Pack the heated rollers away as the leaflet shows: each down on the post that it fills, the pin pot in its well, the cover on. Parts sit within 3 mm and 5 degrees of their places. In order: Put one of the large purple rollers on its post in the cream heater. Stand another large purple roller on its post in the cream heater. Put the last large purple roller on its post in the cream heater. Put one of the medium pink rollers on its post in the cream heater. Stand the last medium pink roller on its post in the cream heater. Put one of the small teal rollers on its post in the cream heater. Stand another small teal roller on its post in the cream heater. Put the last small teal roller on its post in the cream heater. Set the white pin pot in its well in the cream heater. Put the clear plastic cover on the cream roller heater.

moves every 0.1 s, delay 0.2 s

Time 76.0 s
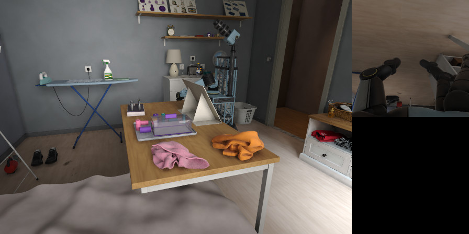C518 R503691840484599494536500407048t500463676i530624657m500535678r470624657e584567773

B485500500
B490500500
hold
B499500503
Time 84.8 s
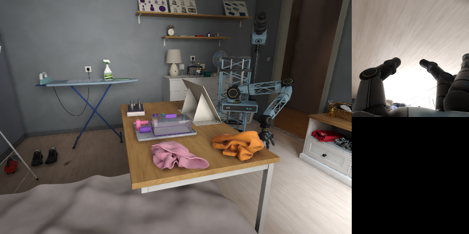C518 R694703641512599491564499577048t500463676i530624657m500535678r470624657e759575713

R535510509501472500500e510509515
R534510509500472500500e509508515
R533510510500472499500e510509517
R531510511500472500500
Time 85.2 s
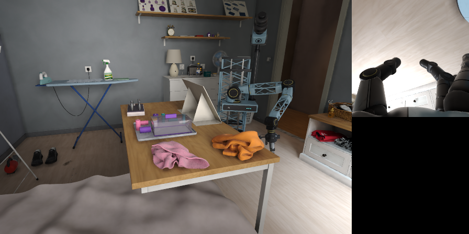C518 R711708645515599498525498597048t500463676i530624657m500535678r470624657e764578720

R529510511501472500500
R528510511500472500500
R527510512500472500500e508510516
R527511512500472500500e509511518
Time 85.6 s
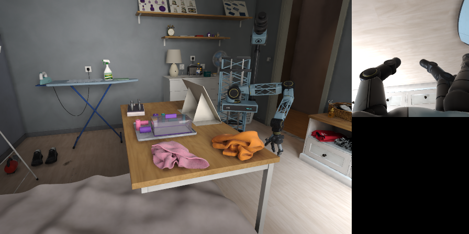C518 R723712650514599505485497599048t500463676i530624657m500535678r470624657e768582727

R526511512500472500500e508511517
R525511512500472500500e508510518
R524511512500472500500e508511519
R524512512500472501500e507511518
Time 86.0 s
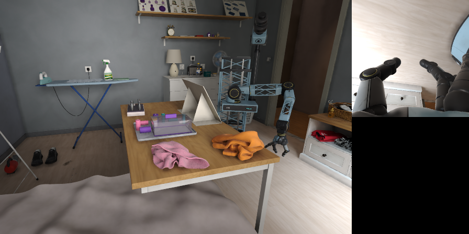C518 R733716655511599510448498585048t500463676i530624657m500535678r470624657e771586733

R523512512500472501500e506512516
R524512512500472500500e506511517
R523512512500472500500e506512518
R523513511500472500500e506514519
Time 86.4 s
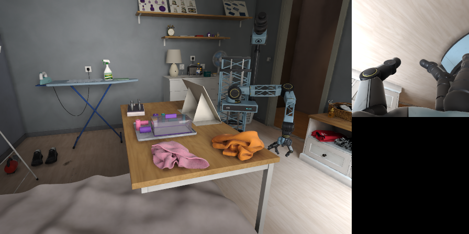C518 R743721660506599513419497559048t500463676i530624657m500535678r470624657e774590741

R523513510500472500500e505514517
R523513510500472500500
R524514511499472501500
R525514510499473500500
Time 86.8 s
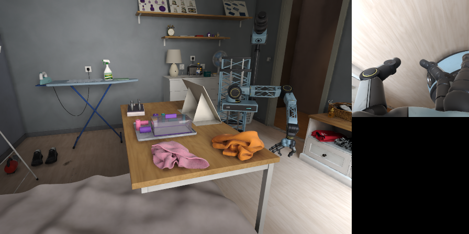C518 R752726664500599515403497523048t500463676i530624657m500535678r470624657e776595748

R526515510499472500500
R526516510500472500500
R528516511499472500500e503516520
R530517512499473500500e503517523
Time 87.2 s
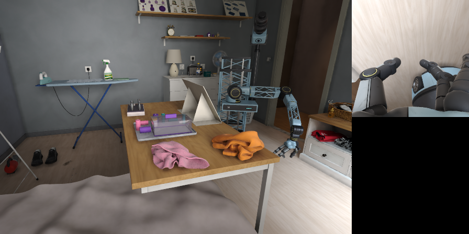C518 R761732668494599513401496483048t500463676i530624657m500535678r470624657e777600755

R532517513499472500500e502517522
R533518515499472500500e501510517
R535519515499472500500e501500509
R539523519499472500500e501494503
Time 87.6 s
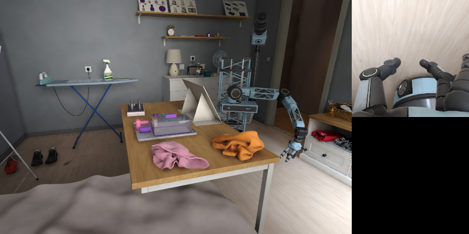C518 R773739673489599509415495447048t500463676i530624657m500535678r470624657e778607763

R543523521499473499500e501495502
R546520525499474499500e500492503
R544524527499476500500e501498500
R538520524500480499500e500499499
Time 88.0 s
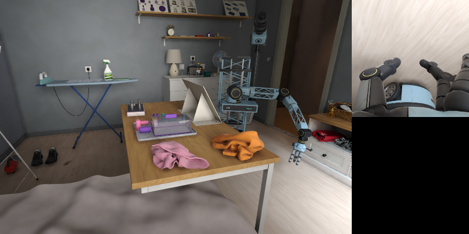C518 R787747680487599504438495422048t500463676i530624657m500535678r470624657e778606765

R529516519500486499500e500504503
R516506510
hold
R499500499500500499500
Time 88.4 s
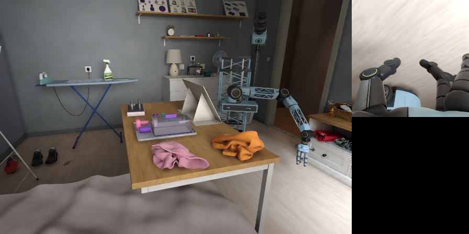C518 R803755690487599500464495407048t500463676i530624657m500535678r470624657e778606766

hold
R500499500500500500500
hold
hold
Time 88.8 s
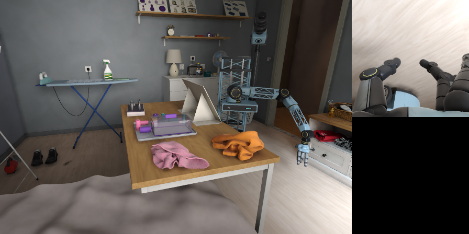C518 R803756690487599500465495407048t500463676i530624657m500535678r470624657e778606766

R499500499
hold
hold
hold
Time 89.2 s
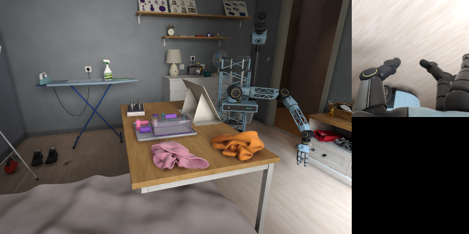C518 R803756690487599500464495407048t500463676i530624657m500535678r470624657e778607766

R499499499
hold
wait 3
R500500500e500495493
R500500501e499487488
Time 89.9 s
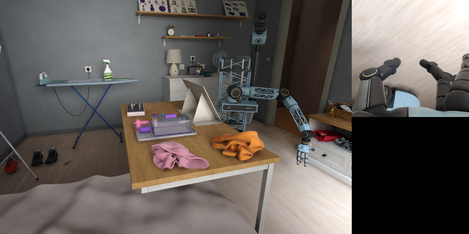C518 R803756690487599500464495407048t500463676i530624657m500535678r470624657e778607766

Re499486482
R501499500
hold
hold
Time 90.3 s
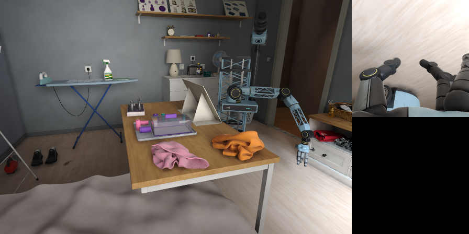C518 R803756690487599500465495407048t500463676i530624657m500535678r470624657e778603762

hold
hold
B501500498
B502500492
B503500485
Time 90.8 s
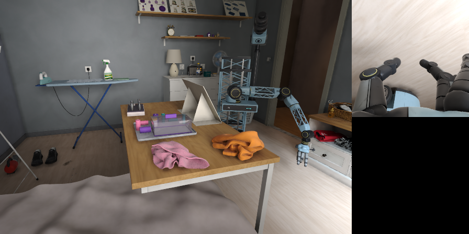C518 R803756690487599500464495407048t500463676i530624657m500535678r470624657e778602761

B504500477
R499499499 B504500470
B505500463
B506500457
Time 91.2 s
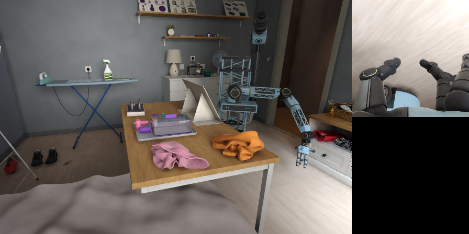C518 R799756683487599500461495408048t500463676i530624657m500535678r470624657e776602755

B508500450
R499500499 B509500444
B509499438
B510499433
